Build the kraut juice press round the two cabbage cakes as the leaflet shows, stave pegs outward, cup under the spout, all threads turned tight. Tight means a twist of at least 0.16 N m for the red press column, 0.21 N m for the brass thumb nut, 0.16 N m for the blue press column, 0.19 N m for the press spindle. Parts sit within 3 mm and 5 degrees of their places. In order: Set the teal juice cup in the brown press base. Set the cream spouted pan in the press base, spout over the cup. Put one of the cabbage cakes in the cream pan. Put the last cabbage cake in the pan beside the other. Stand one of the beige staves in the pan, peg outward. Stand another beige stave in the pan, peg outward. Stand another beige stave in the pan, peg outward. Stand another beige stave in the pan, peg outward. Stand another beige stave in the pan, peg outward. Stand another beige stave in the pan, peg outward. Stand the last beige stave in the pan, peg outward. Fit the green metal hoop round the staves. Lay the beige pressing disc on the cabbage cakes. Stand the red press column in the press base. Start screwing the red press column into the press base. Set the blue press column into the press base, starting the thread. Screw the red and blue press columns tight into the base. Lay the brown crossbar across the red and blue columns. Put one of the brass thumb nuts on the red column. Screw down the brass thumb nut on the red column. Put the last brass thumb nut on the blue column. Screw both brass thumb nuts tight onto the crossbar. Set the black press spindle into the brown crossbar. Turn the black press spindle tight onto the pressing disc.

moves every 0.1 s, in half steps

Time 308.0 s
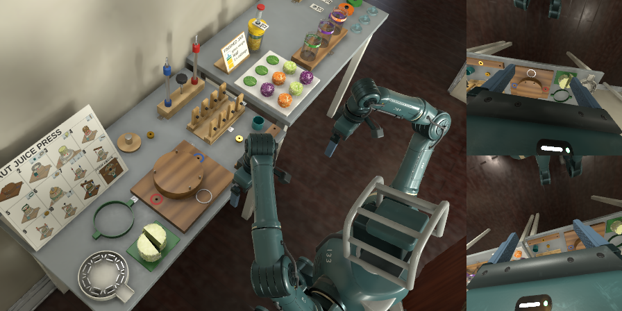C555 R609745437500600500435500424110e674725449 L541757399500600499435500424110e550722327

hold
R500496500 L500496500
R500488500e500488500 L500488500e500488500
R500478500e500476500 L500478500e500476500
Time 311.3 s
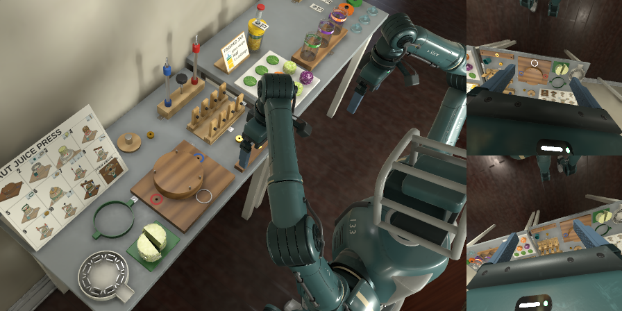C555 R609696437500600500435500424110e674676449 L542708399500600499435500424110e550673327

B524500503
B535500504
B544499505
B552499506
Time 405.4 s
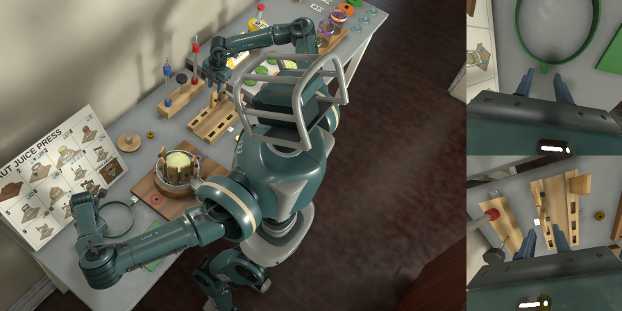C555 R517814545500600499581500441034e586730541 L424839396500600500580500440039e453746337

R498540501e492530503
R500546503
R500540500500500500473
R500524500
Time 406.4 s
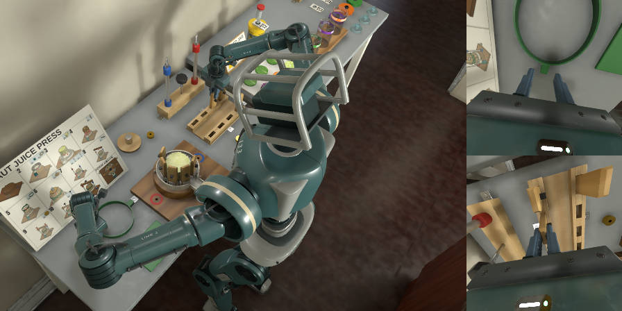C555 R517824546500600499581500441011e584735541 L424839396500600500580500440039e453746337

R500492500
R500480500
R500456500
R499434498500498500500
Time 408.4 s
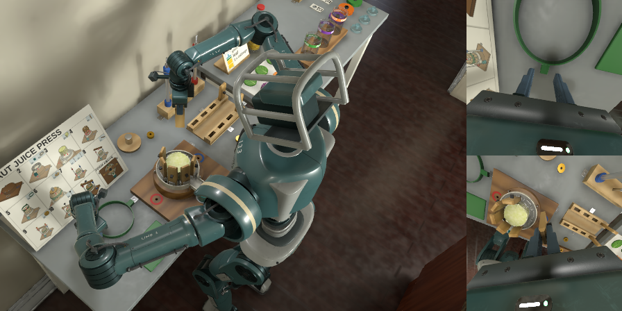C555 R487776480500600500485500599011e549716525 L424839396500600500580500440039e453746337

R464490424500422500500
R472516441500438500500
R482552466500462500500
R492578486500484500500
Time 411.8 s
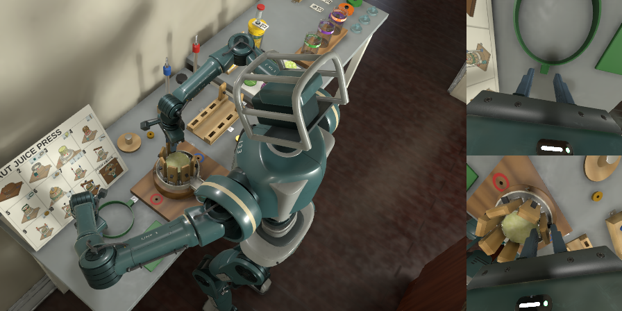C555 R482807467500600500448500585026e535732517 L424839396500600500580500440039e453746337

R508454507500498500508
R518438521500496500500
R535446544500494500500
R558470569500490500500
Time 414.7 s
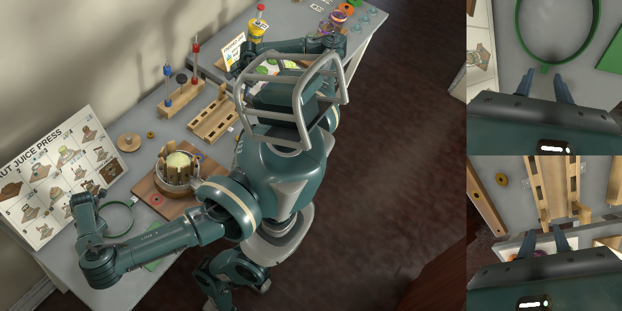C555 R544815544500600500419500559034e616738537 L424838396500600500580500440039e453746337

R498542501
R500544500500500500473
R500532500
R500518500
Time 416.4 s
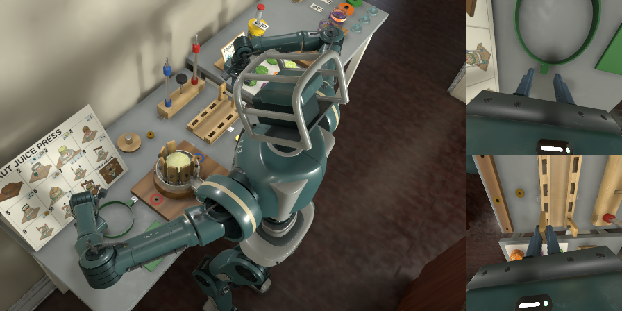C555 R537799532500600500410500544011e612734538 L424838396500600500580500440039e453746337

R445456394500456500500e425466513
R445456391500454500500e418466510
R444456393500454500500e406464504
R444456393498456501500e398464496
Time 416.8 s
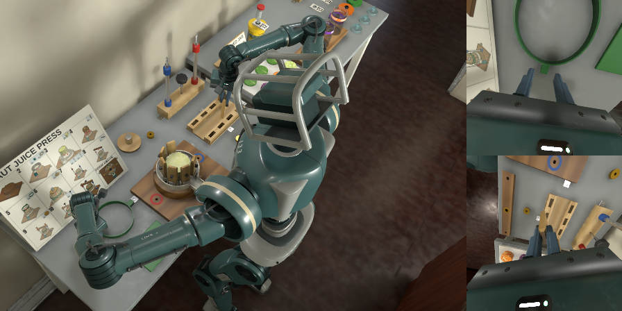C555 R524788506500600501400500507011e594726540 L424839396500600500580500440039e453746337

R444456393498456501500e396458487
R445454391498454501500
R445456391499456498500
R444456393499456498500
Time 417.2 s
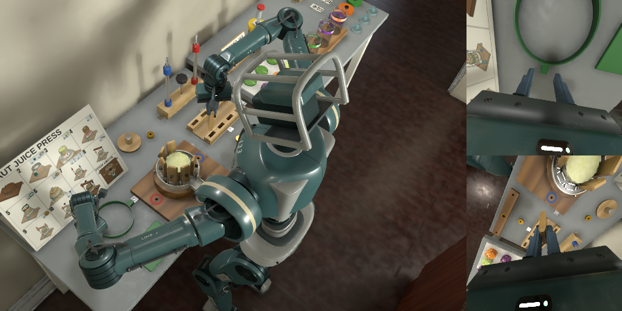C555 R513779483501600501403501475011e570718536 L424839396500600500580500440039e453746337

R445460394498456501500
R453482405498460501500e412480451
R460508422498468501500
R475546452500480500500
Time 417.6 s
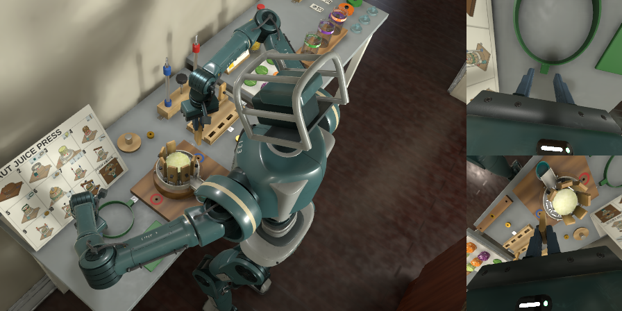C555 R504777465500600500413500450011e551714525 L424839396500600500580500440039e453746337

R487576479500490500500
R496592495
R500588500
R500568500
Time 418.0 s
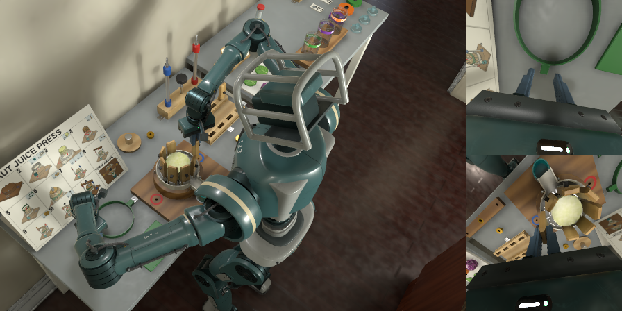C555 R503795463500600500415501448011e544723524 L424839396500600500580500440039e453746337

R500542500
R501520502
hold
hold
hold
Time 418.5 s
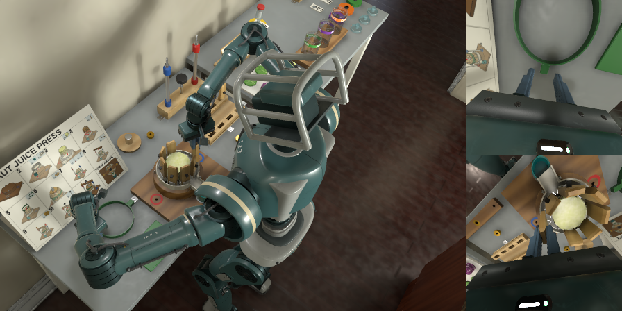C555 R503799463500600500415500448011e543726524 L424839396500600500580500440039e453746337

R497500500
R494502499
R492504499
R490508497501500502500e492496493
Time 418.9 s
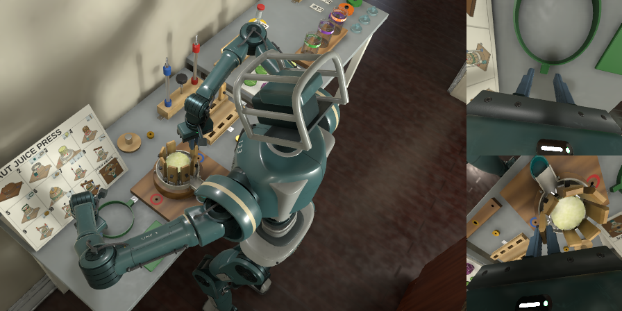C555 R502800463500600500415500448011e543726524 L424839396500600500580500440039e453746337

R490512497
R493516498
R497520500
R500522500
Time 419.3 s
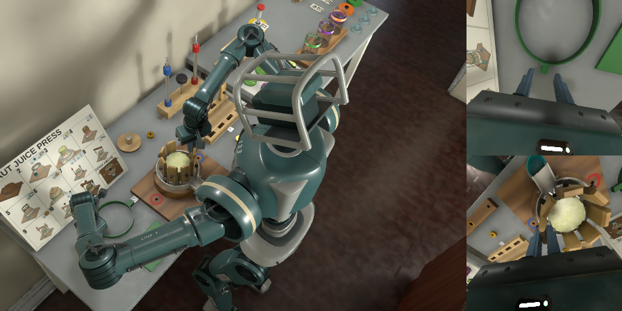C555 R501804463500600501415500448011e541727523 L424839396500600500580500440039e453746337

R500522500
R500522500
R500516500
R500510500
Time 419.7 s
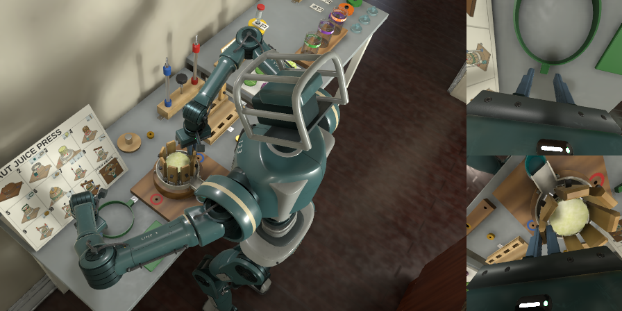C555 R501807462499600501415500448011e541730523 L424839396500600500580500440039e453746337

hold
hold
R500504500500500500515
hold
hold
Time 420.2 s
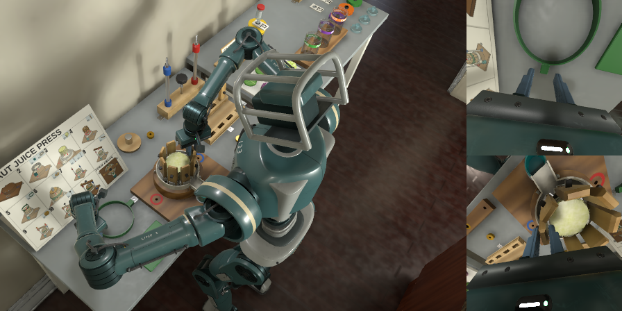C555 R501808462499600501415500448019e540730522 L424839396500600500580500440039e453746337

hold
R500496500
R500482500
R502464503500502500508
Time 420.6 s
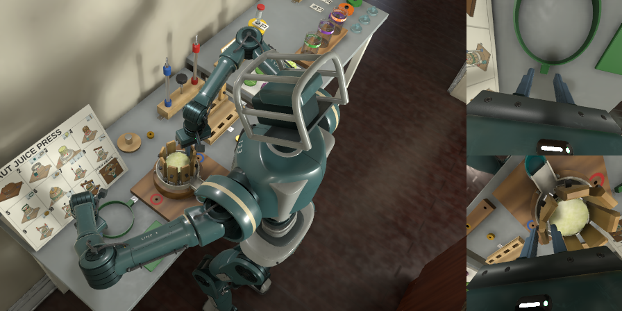C555 R501806462499600501415500448026e541729523 L424839396500600500580500440039e453746337

R506446518500506500500
R510438537500514500500
R519456570500524500500
R528482599500534500500
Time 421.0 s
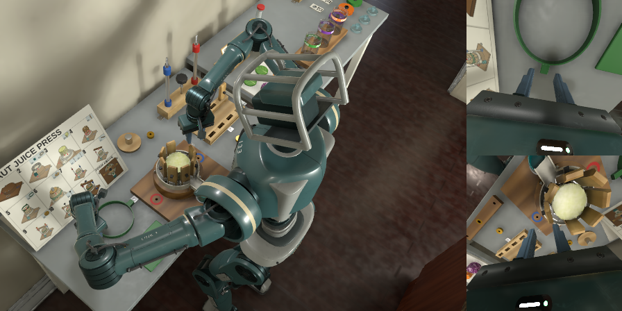C555 R503796470499600501410500457034e549724528 L424839396500600500580500440039e453746337

R534504617499542498500e597500551
R534514621500544500500
R533520620500542500500
R534526621500542500500
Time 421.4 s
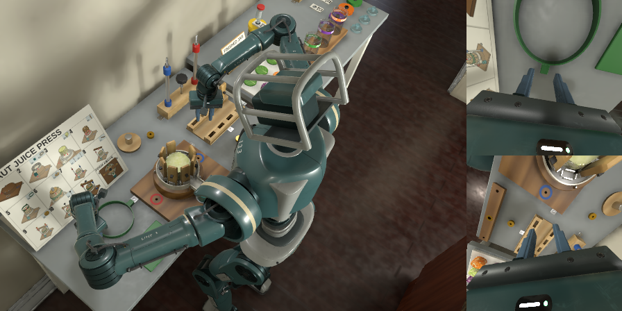C555 R510798496499600500401499487034e570726538 L424839396500600500580500440039e453746337

R534528621500544500500
R534526621502544499500e577516513
R534526621502542499500e565512507
R533526620500542500500
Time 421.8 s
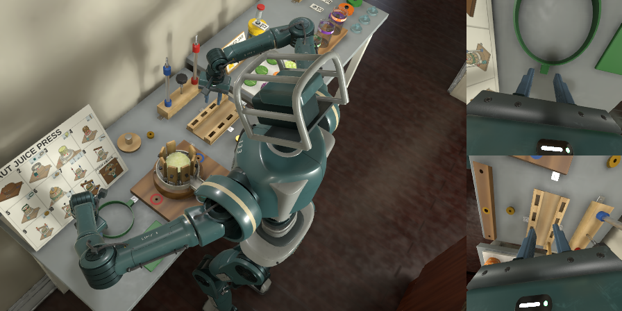C555 R516803521500600500402500518034e587730541 L424838396500600500580500440039e453746337

R535526618500544500500
R535526618502544499500
R532526611502540499500
R529526600500536500500
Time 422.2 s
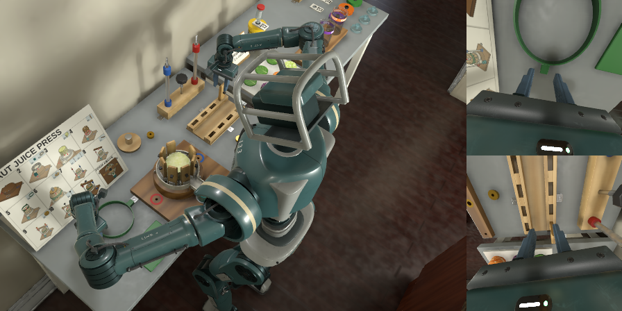C555 R523809546500600500412500548034e596734541 L424839396500600500580500440039e453746337

R522522573500526500500
R512516543500514500500
R503508518503506500500
hold
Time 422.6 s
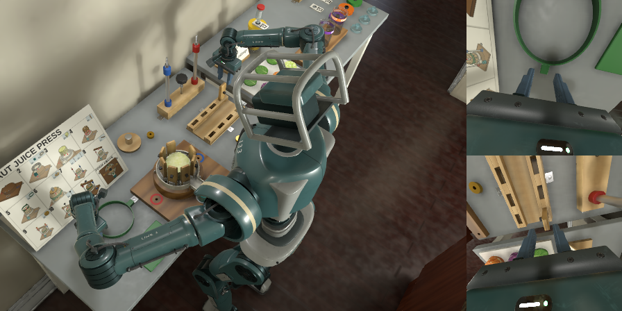C555 R526813557500600500419500559034e597736541 L424839396500600500580500440039e453746337

R500500500
R500500500500500500500
hold
R498504501
R497510500
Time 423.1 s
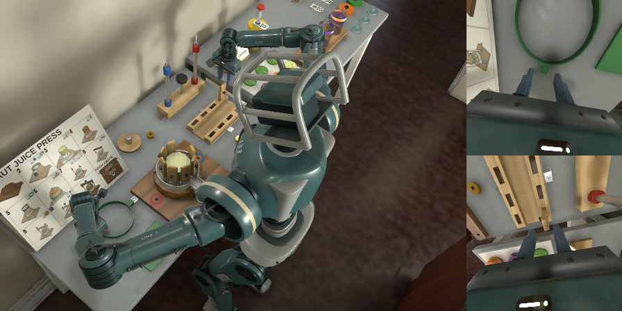C555 R526813557500600501420500559034e597736541 L424839396500600500580500440039e453746337

R497524500e488502501
R497536502e486502501
R497542502500498500500e484512502
R498542501500498500473e488516501
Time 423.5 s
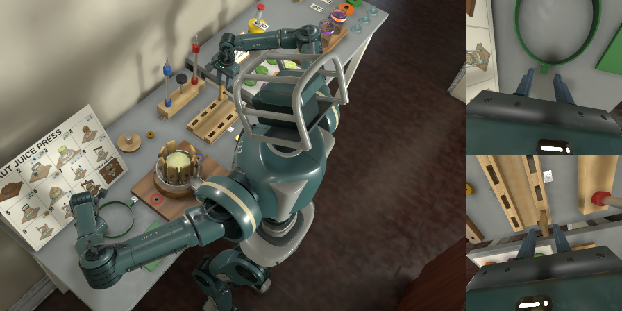C555 R525820558500600500419500559034e594737541 L424839396500600500580500440039e453746337

R500532500
R500518500
hold
R500502500
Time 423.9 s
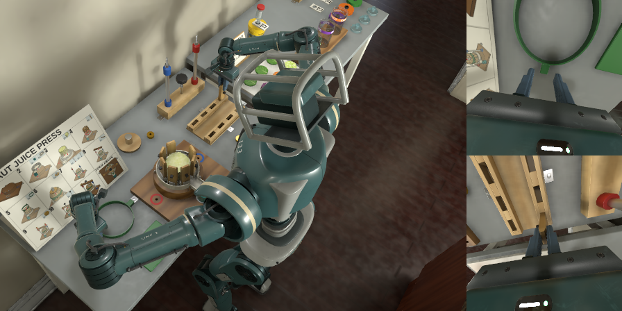C555 R525824558500600501419500559011e593739541 L424839396500600500580500440039e453746337

hold
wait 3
R500494500
R500480500
R500452500
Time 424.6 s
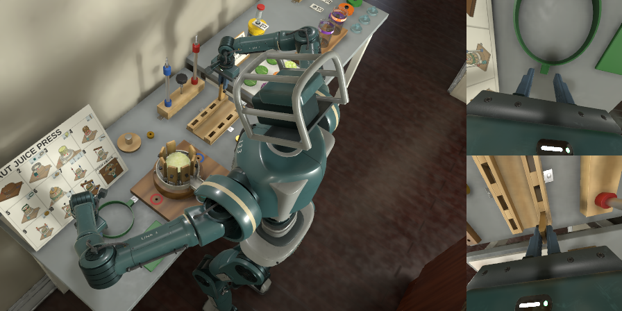C555 R525821558500600501419500559011e593738541 L424839396500600500580500440039e453746337

R498428497
R491414482500490500500
R484414462500476500500
R473428433499456498500
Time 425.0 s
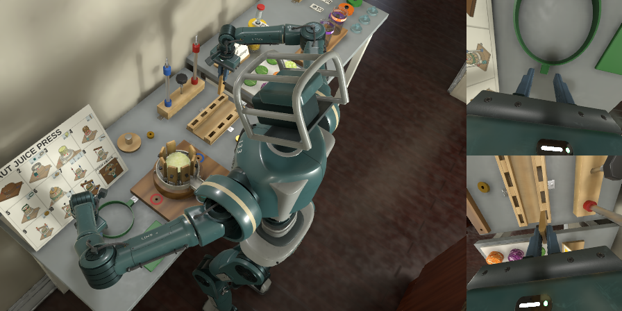C555 R524806554500600501415499552011e596733541 L424839396500600500580500440039e453746337

R464442407499440498500e479470498
R458452392500430500500
R457456388500426500500
R457458388497426500500
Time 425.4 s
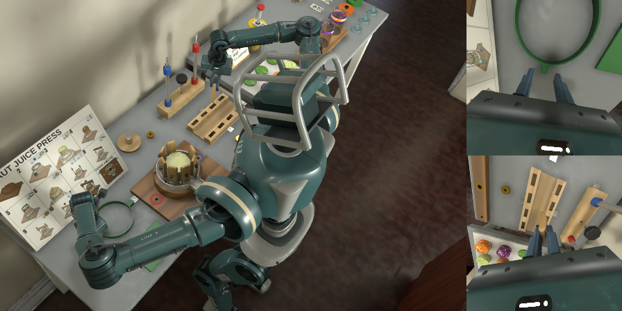C555 R515794529500600501400500499011e590728541 L424839396500600500580500440039e453746337

R456458386497426500500
R456458386500426500500e432472488
R456458386500426500500e424466481
R456458386499428498500
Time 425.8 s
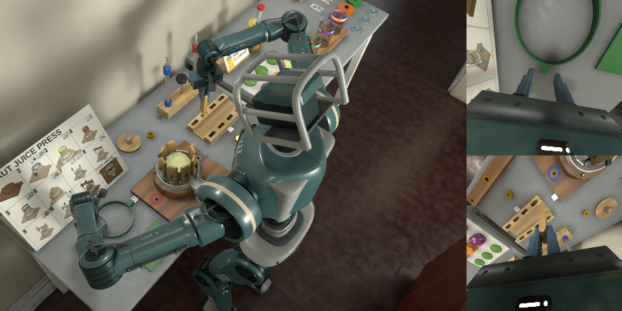C555 R506785505500600501415500447011e576722538 L424839396500600500580500440039e453746337

R456458386499428498500
R456458386498426501500
R457462388498428501500
R462478397500434500500e420484455
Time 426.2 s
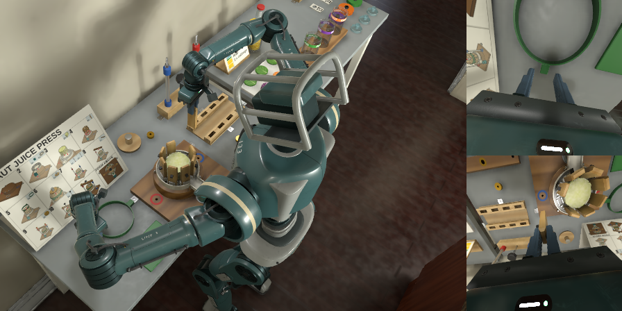C555 R497776481500600500454500411011e558717531 L424838396500600500580500440039e453746337

R467502415500444500500e429494458
R477538445500464500500e451514474
R490572473498482501500e470532490
R497590492
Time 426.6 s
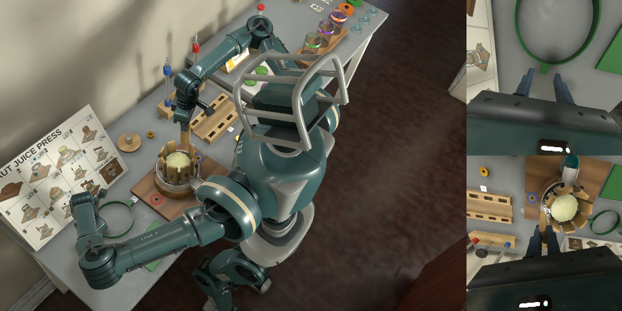C555 R493786471500600500476500403011e546719524 L424839396500600500580500440039e453746337

R499586498
R500566500500500500500
R500542500
R500520500
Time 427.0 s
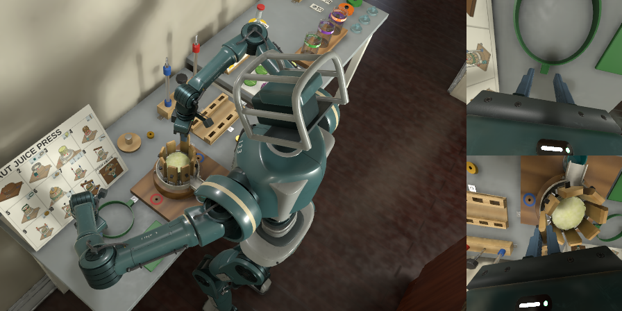C555 R493799470499600500476500403011e544727525 L424839396500600500580500440039e453746337

hold
hold
hold
R498500501 L500504500
R497502500 L500508500
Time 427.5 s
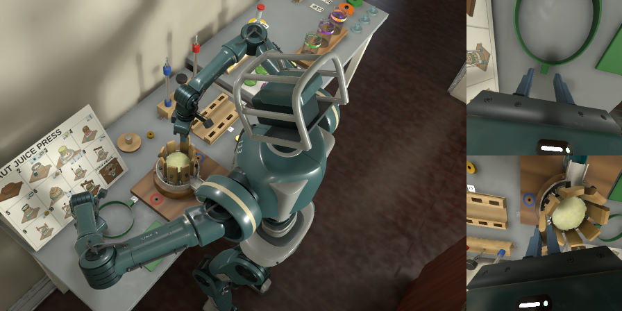C555 R493799470499600500476500403011e544727525 L424839396500600500580500441039e453746337

R495504494 L501518502
R494506492501500502500 L501526502
R492510493 L501532502
R495514496 L500532500500500500470
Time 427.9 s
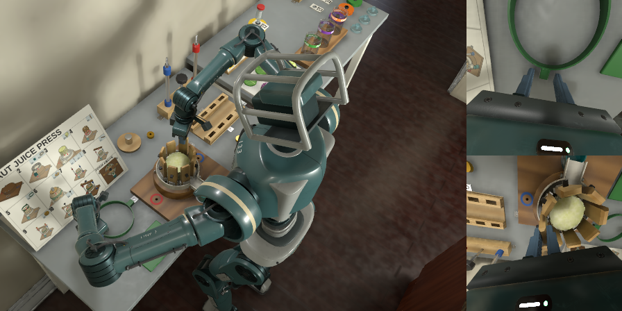C555 R492801469499600500476500403011e542728524 L425845396500600500580500440039e453748339

R498520497 L500524500
R499524498 L500512500
R500524500 L500504500
R501520502 L500502500
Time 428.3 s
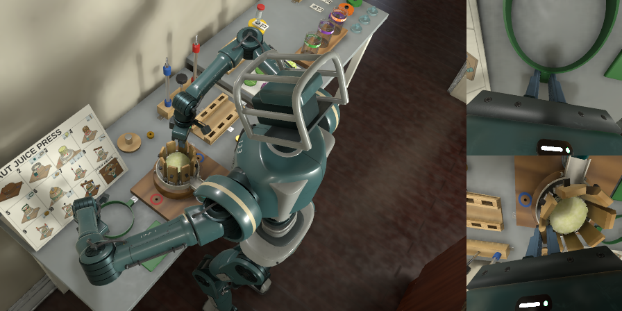C555 R492806469499600500476500403011e541731523 L425847396500600500580500441018e452750340

R503516500
R501510502
hold
R500502500
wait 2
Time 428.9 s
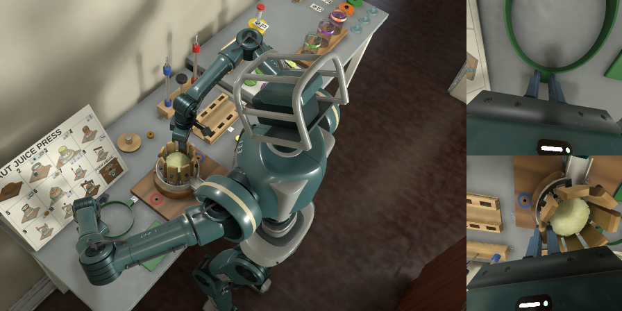C555 R492807469499600500476500403011e541732523 L425847396500600500580500441017e452750340

R500502500500500500515 L500486500
L501466502
L505434511500506500500
R500496500 L514408519500512500500
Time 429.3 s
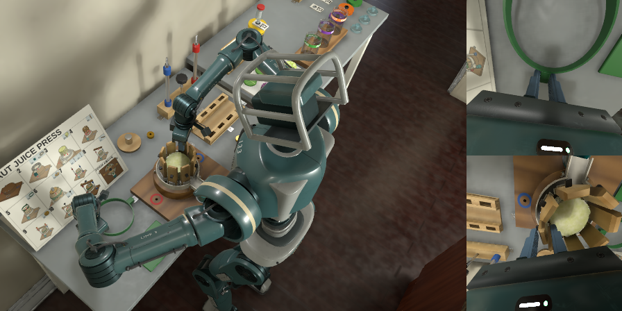C555 R492808469499600500476500403026e541732523 L425840397500600500579500439017e453747338

R500482500 L524396532500520500500
R500466503500500500528 L529394543499526498500
R502444516500504500500 L534392550499530498500
R503428535500512500500 L536394553502532499500
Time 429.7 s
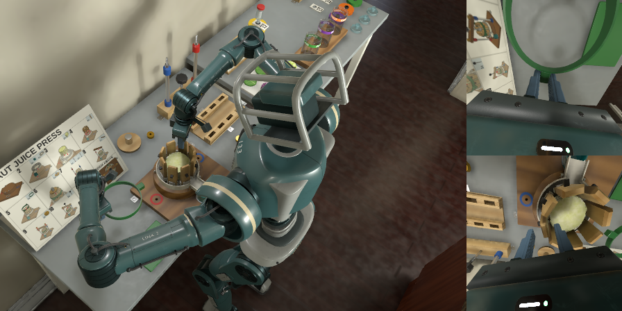C555 R492801470499600500475500403044e543729524 L431818405499600499567500426017e453741337

R503432565500522500500 L539400556502534499500e489466525
R505444591500530500500 L539408560500538500500e484464539
R506456610499534498500 L546428573500544500500e480468554
R506460617499536498500e567486530 L554452584499552498500
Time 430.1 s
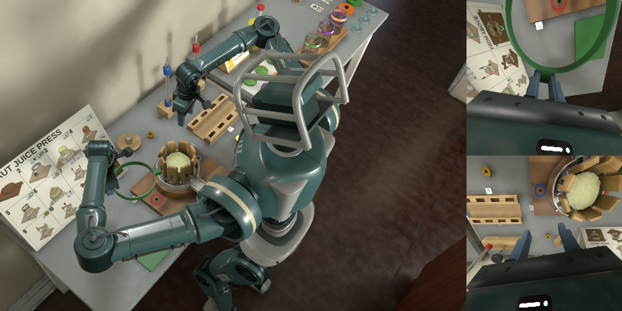C555 R493788488499600500456500410054e555723531 L439798419499600500544501410017e450734344

R506460620500538500500 L561476594499558498500
R507462618500538500500 L565492599500562500500
R507464618500538500500 L567502602500564500500
R506462617500538500500 L567500605502562499500
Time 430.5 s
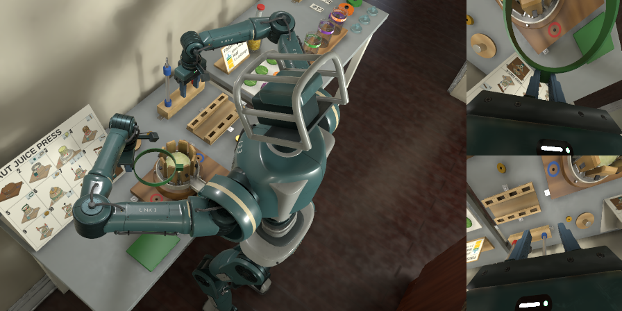C555 R494780513499600500433499425054e566721535 L453795439499600499500499400017e446731365

R506462617502540499500 L568500604502562499500
R506462617502538499500e517490503 L567500602500562500500
R506462617500538500500e507488500 L561502594500558500500
R507462618500538500500e498488497 L553506583502552499500
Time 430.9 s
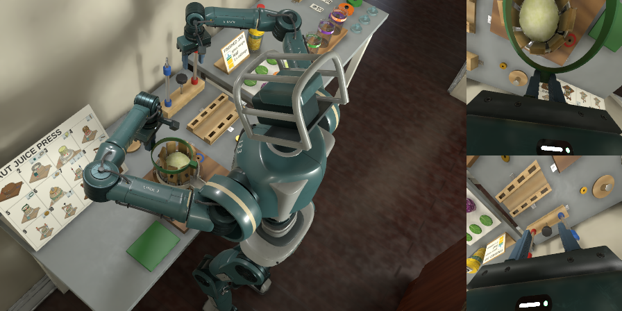C555 R495772538499600500415499447054e571720536 L467796460499600499456499410017e447732388

R506464617500538500500 L537508557502536499500
R504470614502538499500 L521508532500520500500
R504482611502536499500 L508506511
R504494601502532499500
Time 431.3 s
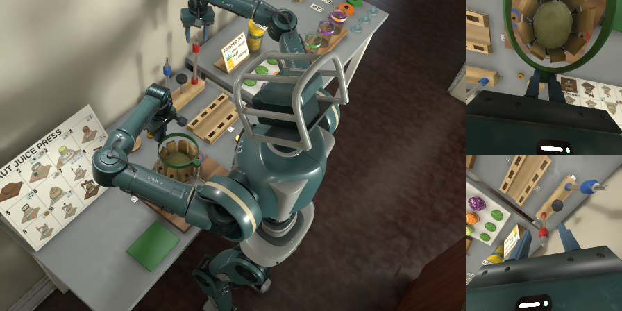C555 R496765563500600500404500473054e565719535 L472797469499600500440500420017e450733397

R503502572500524500500
R501506542502514499500
R499506518
hold
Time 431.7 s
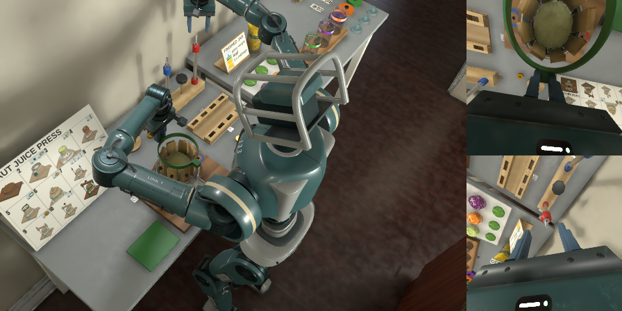C555 R496766574500600500401500484054e558721532 L472798469499600500441500419017e450733397

hold
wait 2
L500500500
L500504500
L501510502
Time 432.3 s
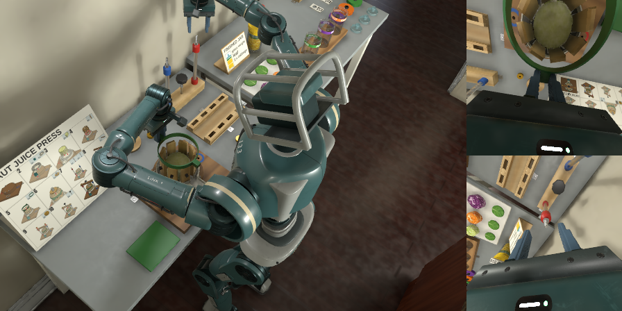C555 R496766574500600501401500484054e558721532 L472798469499600500441500419017e449733397

L501518502
L500528500
L500538500
L501542502
